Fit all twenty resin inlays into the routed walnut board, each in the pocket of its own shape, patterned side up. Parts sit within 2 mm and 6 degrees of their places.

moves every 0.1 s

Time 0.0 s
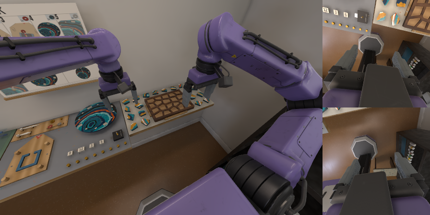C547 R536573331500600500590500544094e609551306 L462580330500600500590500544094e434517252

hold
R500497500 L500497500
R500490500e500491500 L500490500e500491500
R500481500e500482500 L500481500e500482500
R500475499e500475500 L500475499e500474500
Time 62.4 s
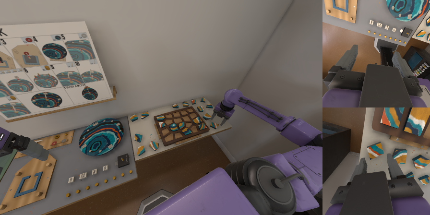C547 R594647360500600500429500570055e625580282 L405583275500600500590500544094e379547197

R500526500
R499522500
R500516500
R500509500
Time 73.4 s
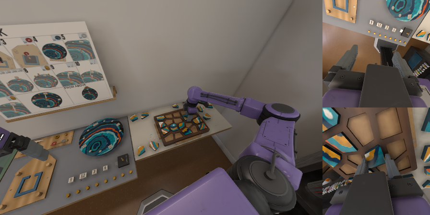C547 R549651371501600500495500600046e607578314 L405583275500600500590500544094e379547197

R500505500
R500503500
hold
hold
R500500500500500500500
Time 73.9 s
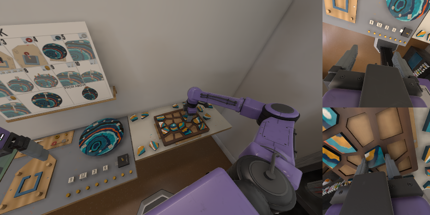C547 R549652371500600500496500600046e607578314 L405583275500600500590500544094e379547197

R500500500500500500510
R500500500500500500504
R500499500
R500495500
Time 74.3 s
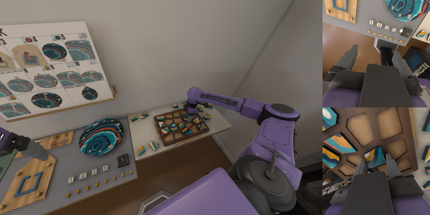C547 R549652371500600500496500600050e607578314 L405583274500600500590500544094e379547197

R500489500
R499483501500501500500e501500498
R498480503501503500500
R492484513501511501500
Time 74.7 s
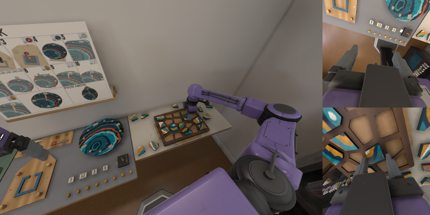C547 R548647371500600500498500600050e608578314 L405583275500600500590500544094e379547197

R484489527502522503497
R472495547503537505500
R464498561503548506500e457503534
R461500565503551507500e451506534
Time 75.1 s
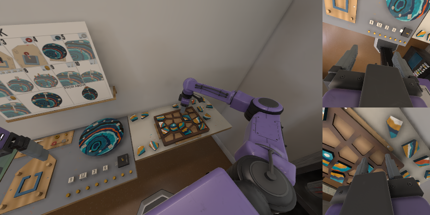C547 R539645387496600504540498592047e599578321 L405583274500600500590500544094e378547197

R464500559503547507500
R474500543503535506500
R485499526502522504500
R494499512
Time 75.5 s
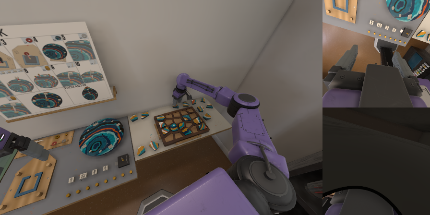C547 R530645401492599508572501569047e585580329 L405583274500600500590500544094e379547197

R498500505501504501500
hold
hold
R500500500
R500501500
